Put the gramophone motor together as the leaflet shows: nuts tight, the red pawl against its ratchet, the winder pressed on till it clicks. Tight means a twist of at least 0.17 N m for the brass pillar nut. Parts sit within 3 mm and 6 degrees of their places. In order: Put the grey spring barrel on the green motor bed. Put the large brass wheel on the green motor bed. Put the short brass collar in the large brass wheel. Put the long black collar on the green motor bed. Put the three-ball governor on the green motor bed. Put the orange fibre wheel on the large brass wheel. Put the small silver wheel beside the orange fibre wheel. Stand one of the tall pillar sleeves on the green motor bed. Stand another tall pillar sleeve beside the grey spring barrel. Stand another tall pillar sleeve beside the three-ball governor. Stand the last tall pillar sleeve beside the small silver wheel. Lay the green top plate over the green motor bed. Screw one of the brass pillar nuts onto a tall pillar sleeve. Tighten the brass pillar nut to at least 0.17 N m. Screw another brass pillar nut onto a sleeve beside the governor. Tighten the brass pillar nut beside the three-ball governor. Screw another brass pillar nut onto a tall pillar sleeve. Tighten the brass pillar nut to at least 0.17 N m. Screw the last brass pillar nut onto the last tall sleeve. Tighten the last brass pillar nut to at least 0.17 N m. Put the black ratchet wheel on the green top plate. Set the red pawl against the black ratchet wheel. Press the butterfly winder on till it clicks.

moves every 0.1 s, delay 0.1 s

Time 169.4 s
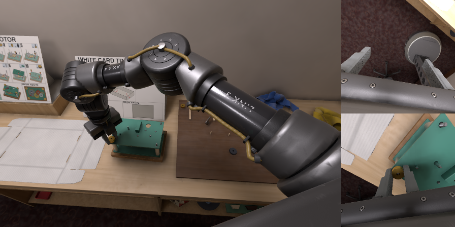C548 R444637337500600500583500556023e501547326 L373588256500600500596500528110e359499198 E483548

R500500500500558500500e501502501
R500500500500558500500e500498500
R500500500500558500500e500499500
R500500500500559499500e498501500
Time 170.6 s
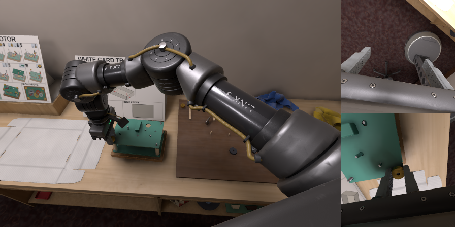C548 R444637337500600500471500404023e501548326 L373587256500600500596500528110e359499198 E483548

R500500500500555500500
R500500500500536500500
hold
hold
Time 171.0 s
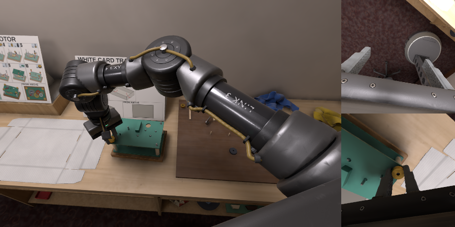C548 R444637337500600500420500440023e501550326 L373587256500600500596500528110e359499198 E483548

hold
R500500500499500500510
R500500500500500500509
R500500500500500500500
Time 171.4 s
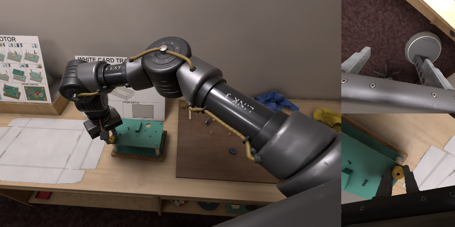C548 R444637337500600500420500440024e501550326 L373587256500600500596500528110e359499198 E483548

hold
hold
hold
R500500500500488500500
R500500500500466500500
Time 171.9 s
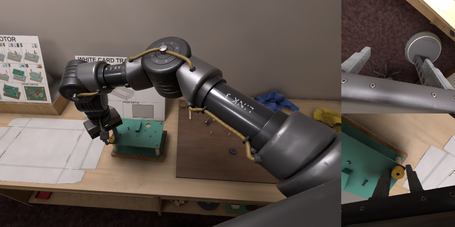C548 R444637337500600500421500439032e501549326 L373587256500600500596500528110e359499198 E483548

R500500500500449500500e498485498
R501500500500442500500
R501499500500442500500
R500499500500442500500
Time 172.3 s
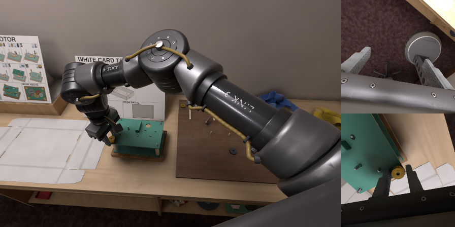C548 R444637337500600500479500402032e500544325 L373588256500600500596500528110e359499198 E483548

R500500500500442500500e498491497
R500500500500441500500e499497499
R501500500500442500500e500499500
R501500500500442500500e501500501
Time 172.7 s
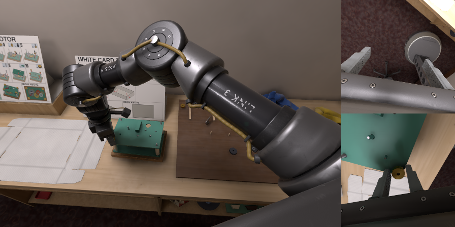C548 R444637337500600500558500419032e499542324 L373588256500600500596500528110e359499198 E483548

R501500500500442500500e501501501
R500499500500442500500e500500500
R500500500500442500500e500500500
R500500500500441500500e500500500
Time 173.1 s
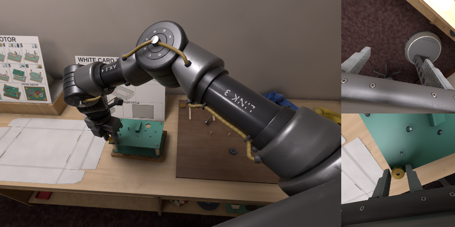C548 R444637337500600500599500487032e499542324 L373588256500600500596500528110e359499198 E483548

R500500500500441500500e501501501
R500500500500441500500e501499501
R500500500500442500500e500499500
R500500500500442500500e500499500
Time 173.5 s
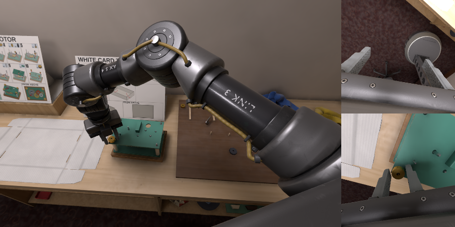C548 R444637337500600500577500564032e499542324 L373588256500600500596500528110e359499198 E483548

R500500500500442500500e501501501
R500500500500441500500e501500501
R500500500500442500500e501500501
R501499500500442500500e501500501
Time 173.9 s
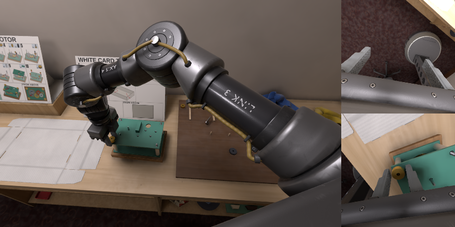C548 R444637337500600500504500600032e500542324 L373588256500600500596500528110e359499198 E483548

R500500500500442500500e500500500
R500500500500442500500e500500500
R500500500500442500500e500500500
R500499500499442500500
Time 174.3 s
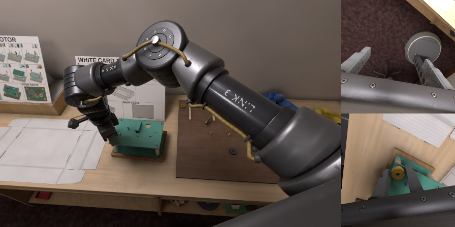C548 R444637337500600500429500571032e500542325 L373588256500600500596500528110e359499198 E483548

R501500500500454500500
R501499500500475500500
hold
R500500500
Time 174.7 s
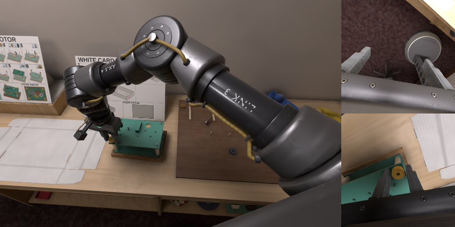C548 R444637337500600500403500526032e499539324 L373588256500600500596500528110e359499198 E483548

hold
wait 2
R500500500500500500486
hold
hold
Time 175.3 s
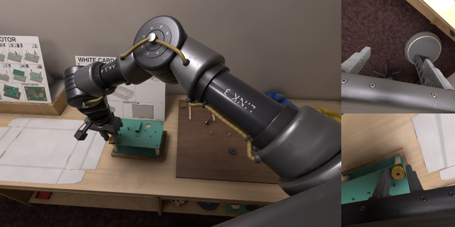C548 R444637337500600500403500526032e499539324 L373588256500600500596500528110e359499198 E483548

hold
hold
hold
R500499500500513500494
R500500500500535500500
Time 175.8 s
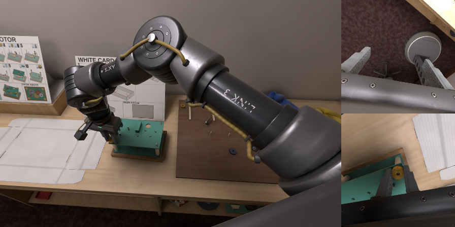C548 R444637337500600500404500527023e499540324 L373588256500600500596500528110e359499198 E483548

R500500500500551500500
R500500500500557500500
R500500500500558500500
R500500500500559500500
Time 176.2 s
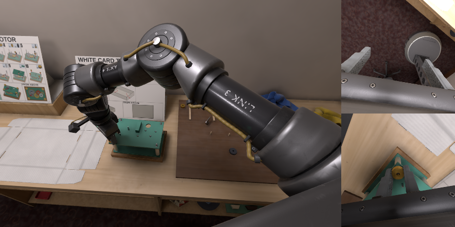C548 R444637337500600500445500583023e500545325 L373588256500600500596500528110e359499198 E483548

R500500500500559500500
R500500500500559500500e501507502
R500500500500559500500e500500500
R500500500500558500500e500498500
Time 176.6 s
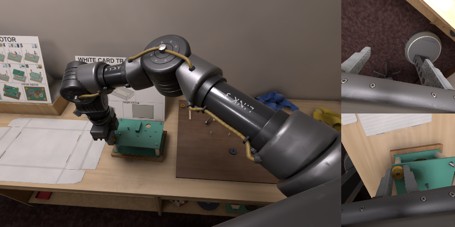C548 R444637337500600500524500597023e501548326 L373588256500600500596500528110e359499198 E483548

R500500500500559500500e500498500
R500500500500558500500e500501499
R500500500500559500500e500501500
R500500500500559500500e500500500
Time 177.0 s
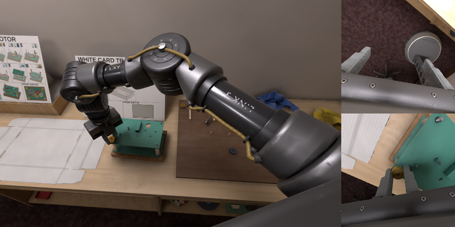C548 R444637337500600500588500548023e501549326 L373588256500600500596500528110e359499198 E483548

R500500500500559500500e500499499
R500500500500558500500e500499499
R500500500500558500500e500501499
R500500500500559500500e500501499
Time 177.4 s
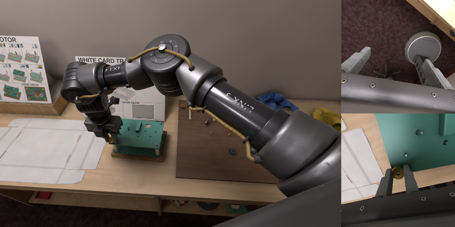C548 R444637337500600500595500468023e501548326 L373588256500600500596500528110e359499198 E483548

R500500500500558500500e500500500
R500500500499558500500e500499499
R500500500499559500500e500499501
R500500500500559500500e500500500
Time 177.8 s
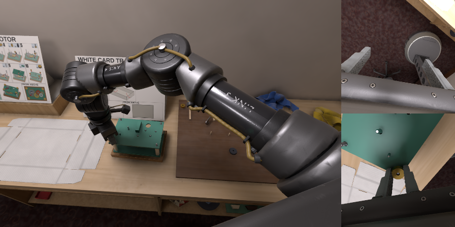C548 R444637337500600500541500409023e501548326 L373588256500600500596500528110e359499199 E483548

R500500500500559499500e499501501
R501500500500558499500e499501501
R500500500500558500500e500500500
R500500500500559500500
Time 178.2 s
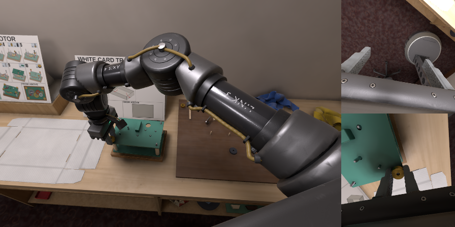C548 R444637337500600500460500408023e501548326 L373587256500600500596500528110e359499198 E483548

R500500500500546500500
R500500500500525500500
hold
hold
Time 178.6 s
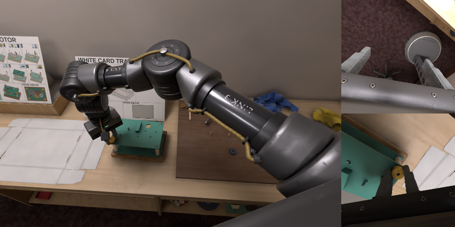C548 R444638337500600500419500441023e501551326 L373588256500600500596500528110e359500198 E483548

hold
R500500500500500500510
R500500500500500500509
hold
